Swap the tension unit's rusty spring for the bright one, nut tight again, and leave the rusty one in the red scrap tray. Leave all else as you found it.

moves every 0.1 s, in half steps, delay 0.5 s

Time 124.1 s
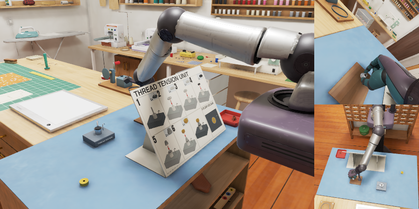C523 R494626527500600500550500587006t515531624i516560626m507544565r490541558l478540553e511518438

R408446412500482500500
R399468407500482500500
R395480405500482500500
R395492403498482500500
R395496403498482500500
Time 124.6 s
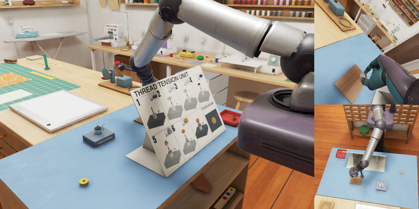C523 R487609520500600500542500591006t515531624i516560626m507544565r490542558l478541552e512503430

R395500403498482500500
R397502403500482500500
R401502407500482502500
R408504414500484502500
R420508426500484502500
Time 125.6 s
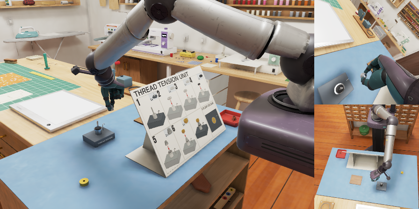C523 R447604484500600500520500598006t515531624i516560626m507544565r490542558l478541552e503506409

R498506496
hold
hold
hold
hold
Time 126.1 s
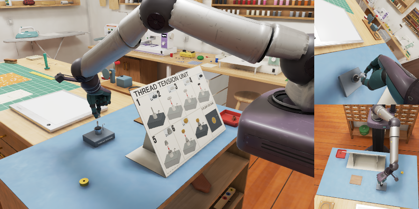C523 R439607476500600500512500599006t515531624i516560626m507544565r490542558l478541552e501509406

R504510502
R504522504
R504534504
R502538504
R502538502
R502534500
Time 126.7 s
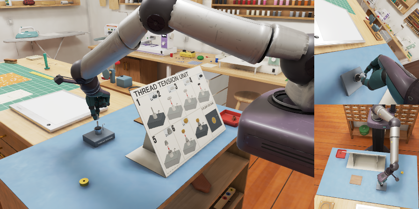C523 R438608476500600500511500599006t515531624i516560626m507544565r490542558l478541552e501510406

R502526500500500500500
R504520500t501505499i501495498
Rt500502500i500498500
R504506500t500499500i500501500
Rt500497500i500503500
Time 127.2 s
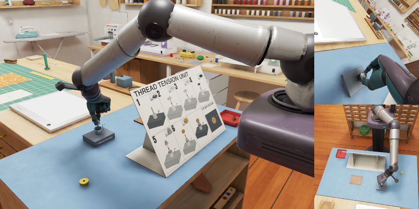C523 R438615477500600500511500599006t515531624i515560626m507544565r490542558l478541552e500515407

Rt500495500i500505500
R502500500t500491500i500510500m500499504r500500503l500500502
Rt499495500i499508500m500499505r500500504l500500503
Ri500504500m500500504r500499503l500499504
Rt500501500m500500506r500500502l501498505
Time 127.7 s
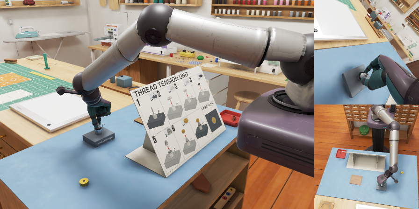C523 R438618477500600500511500599008t516530624i516562626m507544565r490542558l478541552e500517407

R504496500i500499500m500500502r500500502
R504488500m500500502r500500502l501499503
R504476500m499500502r500500502
R502458500r500500502l500500501
R502446496
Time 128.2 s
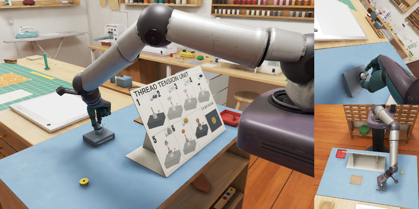C523 R438618477500600500511500599019t515523624i515570626m507543570r490541561l478540556e500517407

R503442474500492500500m500501501r500500502
R505448444500484500500r500499501e513436466
R506460410500476500500e515430444
R507472384500472500500r500499501
R508484368500468500500
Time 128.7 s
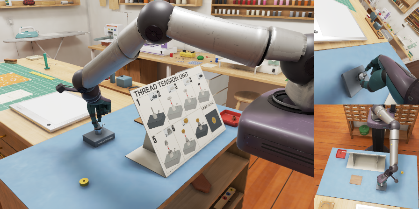C523 R438613477500600500511500599017t515524625i515570626m506543574r490541564l479539559e500514406

R508490362500466500500t500497500i500502500
R508494360500462500500
R508496360500462500500
R508502360498460500500
R508510360498460500500
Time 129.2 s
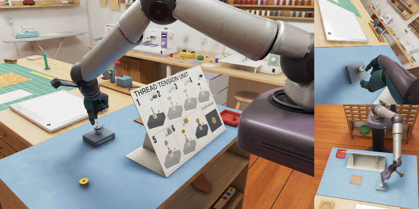C523 R439606461500600501497499600018t515524625i515570626m506544574r490540566l479539560e503501395

R508524362498460500500
R508540368500460500500
R507560386500460500500
R508574408500462500500
R506578436500464500500
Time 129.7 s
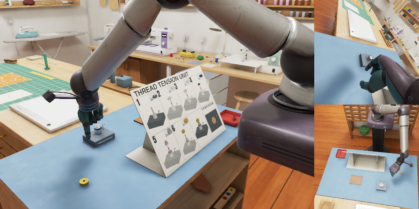C523 R440606434500600500472500596022t515521625i515572626m506544574r490540566l479539560e508493378

R507576458500466500500
R505562476500468500500
R504548486498472500500
R502532496498480500500
R502520498
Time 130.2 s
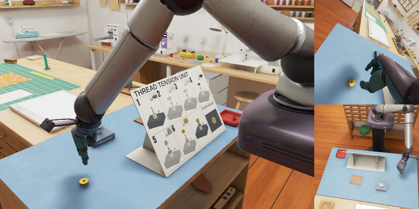C523 R441617412500600500448500585022t515521625i515572626m506544574r490540566l479539560e509498365

hold
hold
hold
hold
R504500500
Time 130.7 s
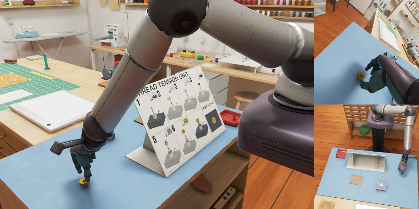C523 R441627409500600500434500575022t515521625i515572626m506544574r490540566l479539560e507505362

R502504500
R502508500
R502510498
R502510498
R502510498
R502510500
R502512500
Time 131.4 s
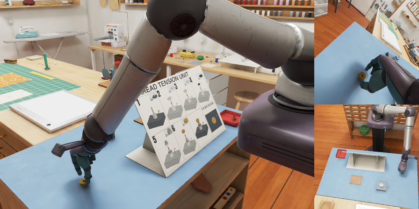C523 R441628409500600500434500575022t515521625i515572626m506544574r490540566l479539560e507506362

R502512500
R502512500
R502510500
hold
hold
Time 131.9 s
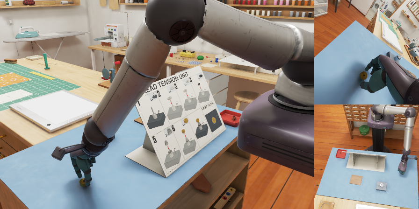C523 R440630409500600500434500575022t515521625i515572626m506544574r490540566l479539560e506509361

hold
hold
Rt500506500i500493500
R504500502
Rt500506500i500493500
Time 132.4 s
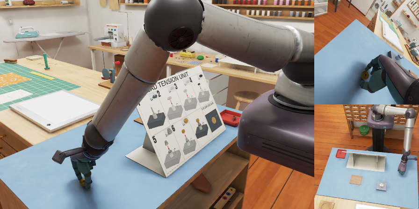C523 R440632409500600500434500575022t515521625i515572626m506544574r490540566l479539560e506510361

Rt500505500i500493500
Rt500501500i500496499
Rt500507498i501491497m500500499r500500499l500500499
Rt501514496i502485495m500500497r500500497l500500497
Rt502519494i503483494l501500497
Rm500500497r500500497
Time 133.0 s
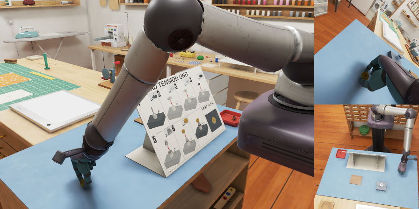C523 R440633409500600500434500575013t515526625i515566626m506544574r490540566l479539560e506511361

Ri503483495m500500497r500500497l501501498
Ri502483494m500500497l501500498
Rm500500497r500500497l500500498
Ri502482494m500500497r500500497l500500498
hold
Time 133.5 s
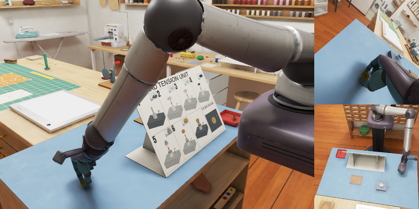C523 R441633409500600500434500575011t515528624i516563625m506544571r491540563l479539557e506511361

R502496500m500500497r499501497l500501498
R502486500
R502474500m500500497l500501498
R504454500
R504438502500498500500m500501498r500501499l500501499
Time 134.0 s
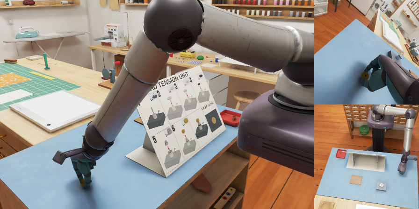C523 R441633409500600500434500575011t515528624i516563626m506544567r491540559l479540554e506511361

R504424506500490500500
R502416514500478500500
R501410534500468500500r500502499
R501408554500462500500
R500418578500458500500
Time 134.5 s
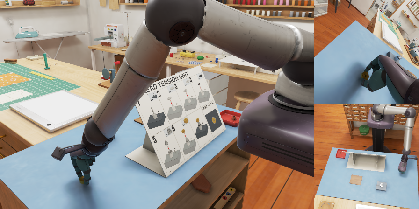C523 R441628409500600500434500575011t515528624i516563626m506544563r490541557l478541551e507506361

R501434596500454500500
R501452610500450500500
R501468616500450500500
R501478606498454502500
R501488594498458502500
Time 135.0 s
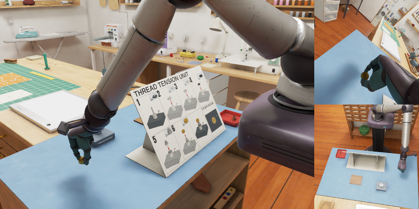C523 R440612416500600500421500561011t515528624i516563626m506545563r490543556l478542551e511490373

R498490582498464502500e574522730
R498492580500464502500e594552740
R498492584500464504500e612582739
R498490590500462504500
R497490600498460504500
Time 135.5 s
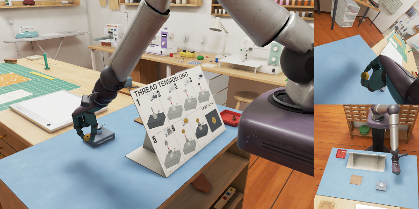C523 R440606436501600500406501533011t515528624i516563626m506545563r490543556l478542551e516483411

R497490610498456502500
R499494612498452502500
R501498606498450502500
R502502590498450504500
R502508574498452502500
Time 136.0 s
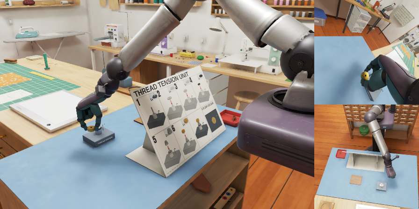C523 R439606451501600501400501509011t515528624i516563626m506545563r490543556l478542551e535498454

R503512556498456502500
R503514540498460502500
R503512524500470502500
R502508514
R502504506
